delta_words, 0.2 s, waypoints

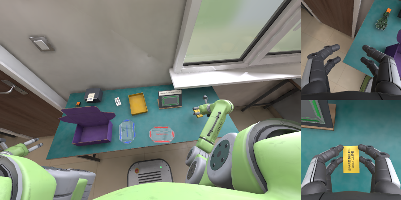R 365 730 404, -11 90 42, 97 0 25, 35, tips 18 -26 147, 18 25 146, -18 28 147, -18 -28 147. L -673 647 128, -31 82 49, 84 0 54, 55, tips 18 36 146, 18 -35 146, -18 -35 146, -18 35 146. Base. Camera 812, 0 83 56, 100 0 0

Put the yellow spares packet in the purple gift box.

R left 1 tipaway 0 open 1t500500500i500500500m500489498r500511497 L left 1 down 1 tipaway 0 open 1t500500500i500500500m500500500r500500500 B499507500
